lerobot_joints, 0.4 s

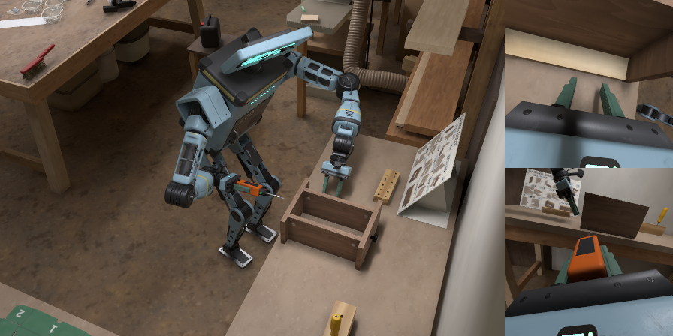R joints 57 55 -128 126 -91 -99 -90, 250 -214 790, 97 23 2, 20 -89 41, 42. L joints 110 14 -101 80 93 -44 166, 564 -67 833, 13 -53 -84, -97 -23 -1, 44. Torso joints 398. Base. Camera 1288 -1330 2312, -49 54 -68, 77 64 -5
{"right_j1.pos": 56.5, "right_j2.pos": 54.8, "right_j3.pos": -128.0, "right_j4.pos": 126.0, "right_j5.pos": -91.3, "right_j6.pos": -98.7, "right_j7.pos": -90.4, "right_grip.pos": 38, "left_j1.pos": 110.5, "left_j2.pos": 14.2, "left_j3.pos": -101.1, "left_j4.pos": 79.8, "left_j5.pos": 92.6, "left_j6.pos": -43.8, "left_j7.pos": 166.2, "left_grip.pos": 40, "t1.pos": 397.7, "forward.pos": 0.0, "left.pos": 0.0, "turn_left.pos": 0.0}

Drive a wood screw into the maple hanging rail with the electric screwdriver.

{"right_j1.pos": 56.5, "right_j2.pos": 54.8, "right_j3.pos": -128.0, "right_j4.pos": 126.0, "right_j5.pos": -91.4, "right_j6.pos": -98.7, "right_j7.pos": -90.4, "right_grip.pos": 29, "left_j1.pos": 110.9, "left_j2.pos": 14.9, "left_j3.pos": -101.8, "left_j4.pos": 84.3, "left_j5.pos": 89.2, "left_j6.pos": -42.2, "left_j7.pos": 171.4, "left_grip.pos": 40, "t1.pos": 397.7, "forward.pos": 0.0, "left.pos": 0.0, "turn_left.pos": 0.0}
